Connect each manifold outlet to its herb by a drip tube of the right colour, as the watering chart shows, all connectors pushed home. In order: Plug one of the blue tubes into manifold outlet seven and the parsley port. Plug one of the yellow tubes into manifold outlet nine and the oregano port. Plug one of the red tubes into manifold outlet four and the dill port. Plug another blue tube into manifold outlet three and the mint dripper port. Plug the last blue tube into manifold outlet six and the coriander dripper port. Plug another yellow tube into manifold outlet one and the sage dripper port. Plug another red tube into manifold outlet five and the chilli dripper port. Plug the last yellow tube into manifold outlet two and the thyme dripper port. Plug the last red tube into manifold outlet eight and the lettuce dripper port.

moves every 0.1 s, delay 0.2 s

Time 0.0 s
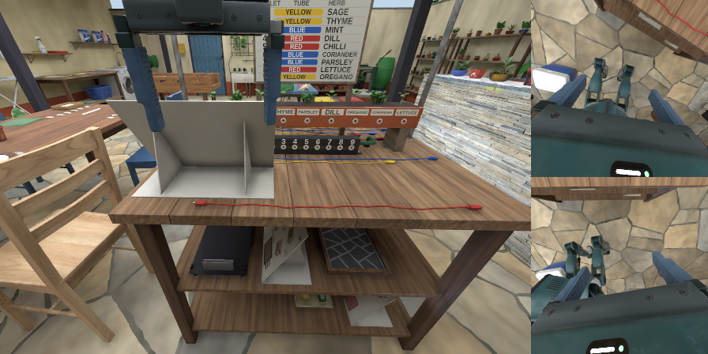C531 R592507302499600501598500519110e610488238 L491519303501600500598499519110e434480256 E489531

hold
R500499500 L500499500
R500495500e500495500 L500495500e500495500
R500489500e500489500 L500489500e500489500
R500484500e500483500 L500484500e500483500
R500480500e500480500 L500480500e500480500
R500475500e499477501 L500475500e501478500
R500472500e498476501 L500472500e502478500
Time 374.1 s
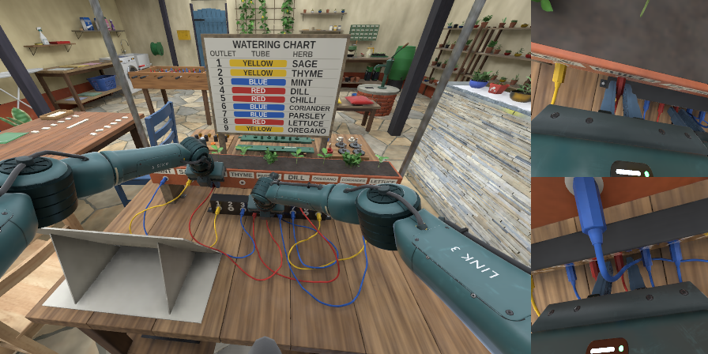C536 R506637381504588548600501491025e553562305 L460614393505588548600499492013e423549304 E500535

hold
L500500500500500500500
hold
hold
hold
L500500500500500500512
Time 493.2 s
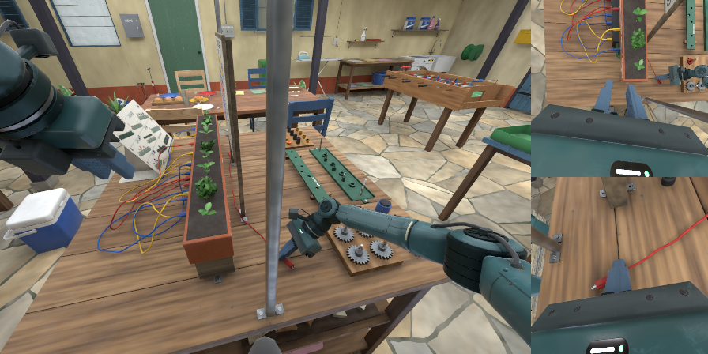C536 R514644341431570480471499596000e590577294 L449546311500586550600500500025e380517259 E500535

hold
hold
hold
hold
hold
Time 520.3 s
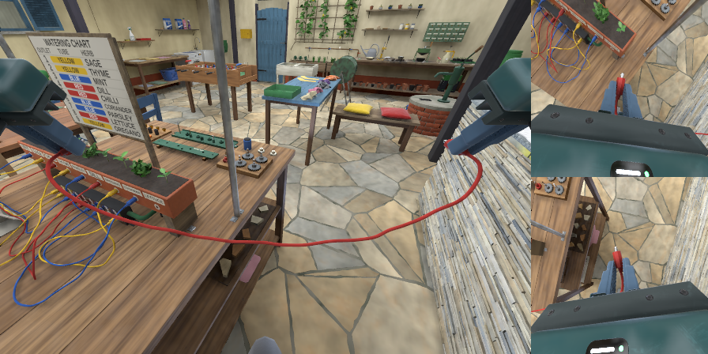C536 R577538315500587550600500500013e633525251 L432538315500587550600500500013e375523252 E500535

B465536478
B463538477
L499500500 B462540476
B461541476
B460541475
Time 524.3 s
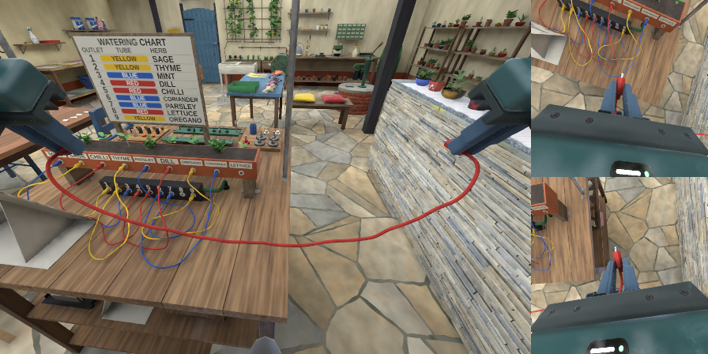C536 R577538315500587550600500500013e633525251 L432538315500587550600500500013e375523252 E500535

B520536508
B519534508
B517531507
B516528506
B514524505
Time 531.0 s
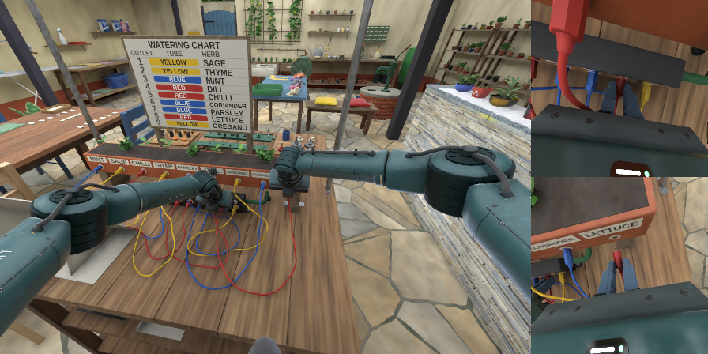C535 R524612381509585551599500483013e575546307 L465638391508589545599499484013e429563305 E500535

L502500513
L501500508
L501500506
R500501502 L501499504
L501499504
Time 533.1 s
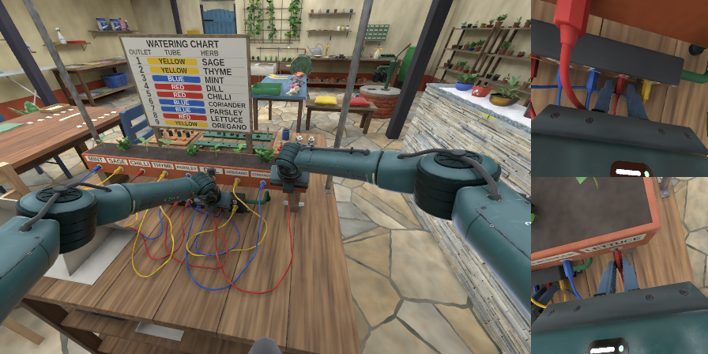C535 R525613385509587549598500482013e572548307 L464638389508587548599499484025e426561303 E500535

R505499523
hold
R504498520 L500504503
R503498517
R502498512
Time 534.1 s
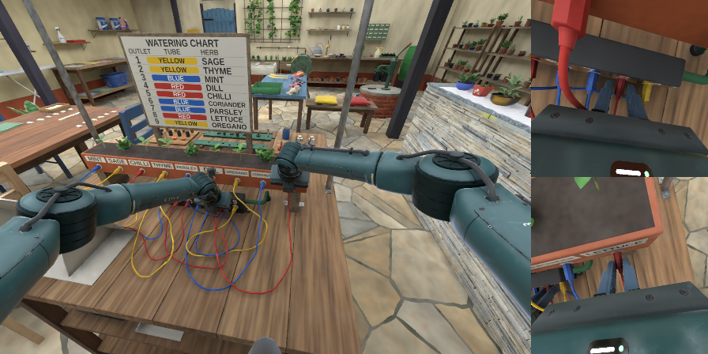C536 R525613385509586550598500482013e572549306 L464638389508588548599499484025e426561302 E500535

hold
R500498501501500500512
hold
hold
hold
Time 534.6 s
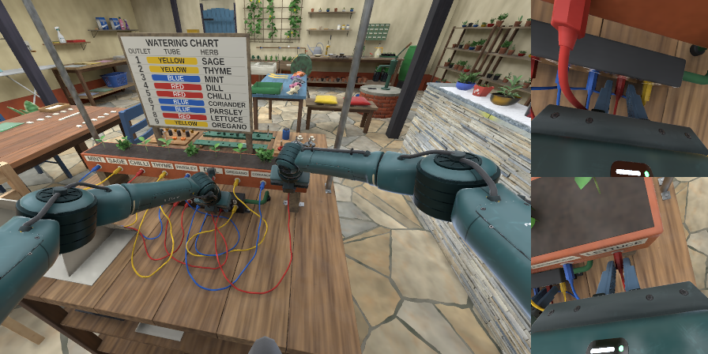C536 R525613386509586551598501482019e572549306 L464638389508588548599499484025e426561302 E500535

L500499500
R500498498 L500494498502500499500
R500495497 L499487496
R499489494e504489500 L498477489
R498486491 L497467483
R498481488 L495459477
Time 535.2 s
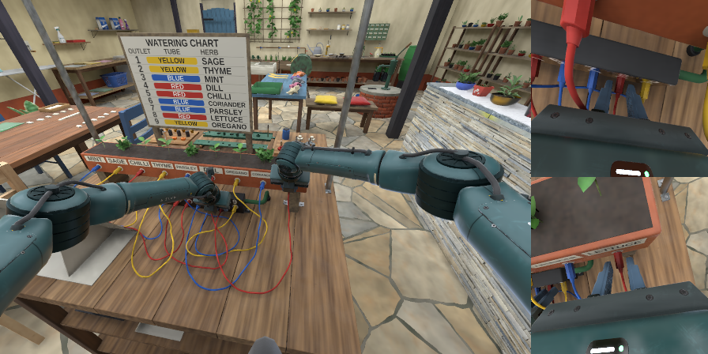C536 R525611385509585551598501482025e573548306 L464636388509587549599499484025e423560302 E500535

R498479487 L494453474
R499476486 L494451472
R499477484 L495451471
R504474480500499500500 L494452469
R509472473499498500500 L493453467500499500500
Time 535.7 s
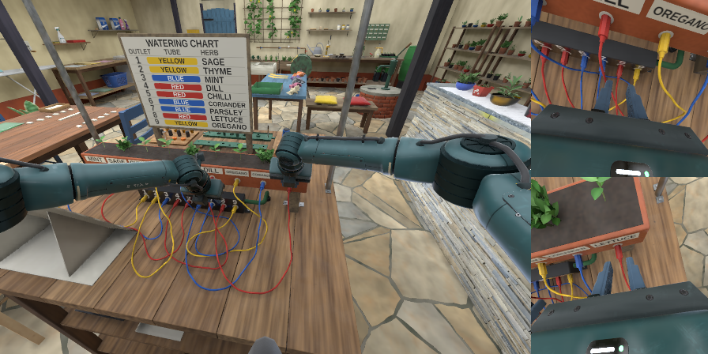C536 R524602379509585551598501482025e577541305 L462615376509586550599499484025e408546297 E500535

R516468465499498500500e532477487 L493455463500497500500
R521466459500497500500e537475482 L492457460500497500500
R525464455500497500500 L491458458499497500500
R526463453499496500500 L491459457499497500500
R527463452499496499500 L491459457500496500500e482482474
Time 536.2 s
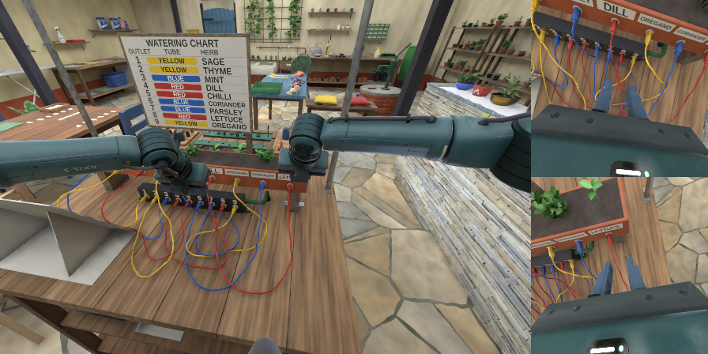C536 R530586363507585552599501486025e591530299 L458591358508586551599499487025e394534286 E500535

R527463451499496499500 L490459457500496500500
R527462451499497500500 L490459457500496500500
R527462452499497500500e533486463 L491459457499497500500
R527463452499496499500 L491459457499497500500
R526464453499496499500 L491460458500497500500
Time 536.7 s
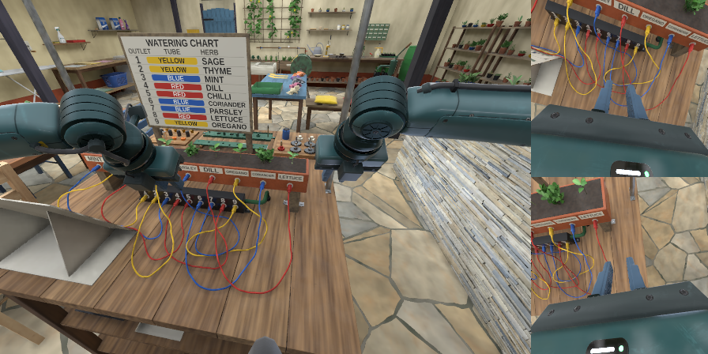C536 R543567338503585552600501492025e612522284 L453570335505586551600499493025e384526272 E500535

R524467457498497500500 L492464462500497500500
R520471463498497500500 L493469467499497501500
R515480474 L495477476
R510487484 L497485485499499500500
R504493493 L498493493
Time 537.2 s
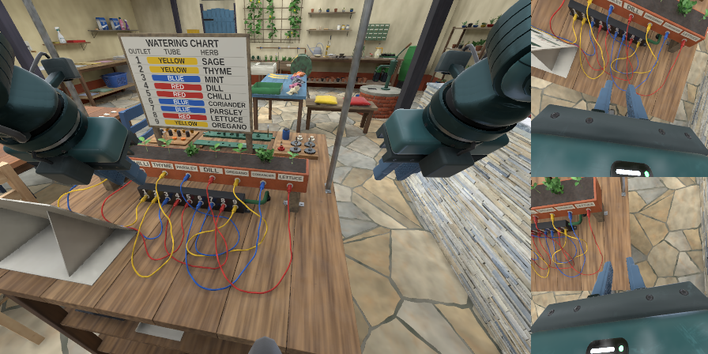C536 R556549315501586551600500499025e625519265 L449551315502585552600499498025e379521261 E500535

R501498498500500500500
R500500500
hold
hold
hold
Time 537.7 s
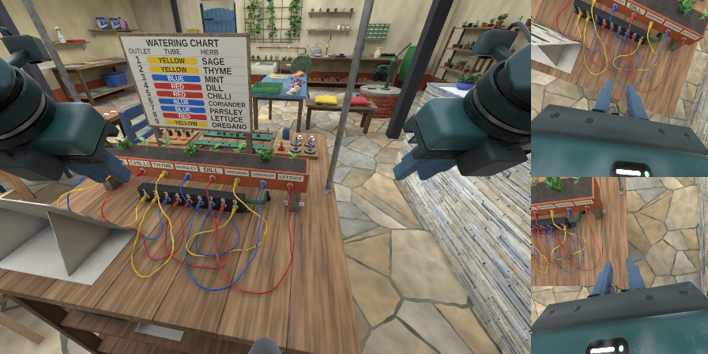C536 R558546310500586551600500500025e627520262 L447547310501586551600499499025e379521259 E500535

L500500501
hold
hold
hold
hold
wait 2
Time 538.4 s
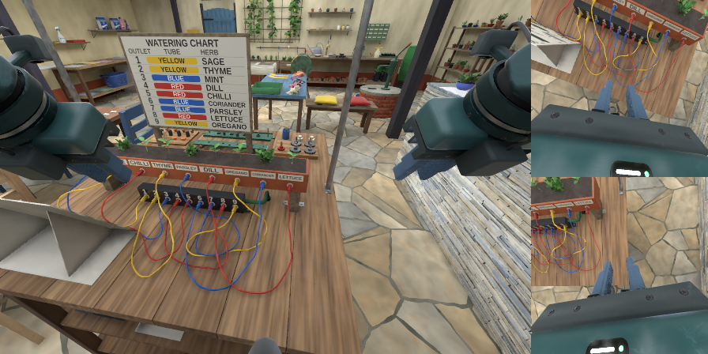C536 R558546311500586551600500500025e627520262 L448547310501586551600499499025e379521259 E500535

hold
hold
hold
hold
hold
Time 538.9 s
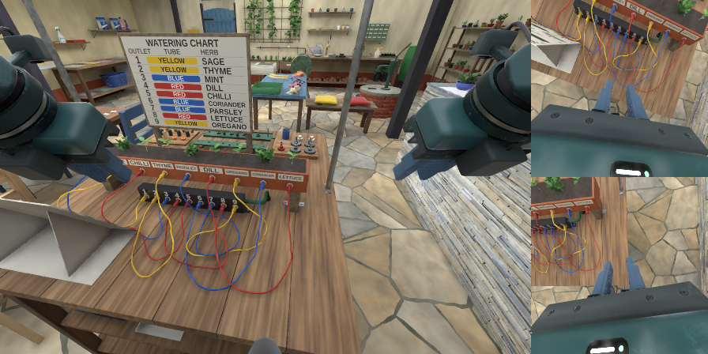C536 R558546311500586551600500500025e627520262 L448547310501586551600499499025e379521259 E500535

done
